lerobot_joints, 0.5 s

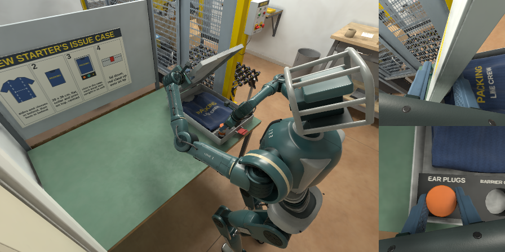R joints 87 37 -97 127 -125 78 80, 421 -79 90, 46 11 -88, 26 -97 1, 40. L joints 81 12 -45 55 99 -61 -82, 662 -33 348, 31 -89 -33, -78 -5 -62, 33. Torso joints 346. Base. Camera -33 642 907, 51 -50 -70, -68 -73 2
{"right_j1.pos": 87.4, "right_j2.pos": 37.3, "right_j3.pos": -97.4, "right_j4.pos": 127.2, "right_j5.pos": -125.0, "right_j6.pos": 78.4, "right_j7.pos": 79.6, "right_grip.pos": 37, "left_j1.pos": 81.2, "left_j2.pos": 11.5, "left_j3.pos": -45.3, "left_j4.pos": 54.6, "left_j5.pos": 98.8, "left_j6.pos": -60.8, "left_j7.pos": -81.6, "left_grip.pos": 30, "t1.pos": 346.1, "forward.pos": 0.0, "left.pos": 0.0, "turn_left.pos": 0.0}

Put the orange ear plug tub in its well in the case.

{"right_j1.pos": 86.7, "right_j2.pos": 37.1, "right_j3.pos": -99.6, "right_j4.pos": 126.6, "right_j5.pos": -127.1, "right_j6.pos": 76.8, "right_j7.pos": 80.5, "right_grip.pos": 31, "left_j1.pos": 81.2, "left_j2.pos": 11.5, "left_j3.pos": -45.3, "left_j4.pos": 54.6, "left_j5.pos": 98.8, "left_j6.pos": -60.8, "left_j7.pos": -81.7, "left_grip.pos": 30, "t1.pos": 346.8, "forward.pos": -0.1, "left.pos": 0.0, "turn_left.pos": 0.0}
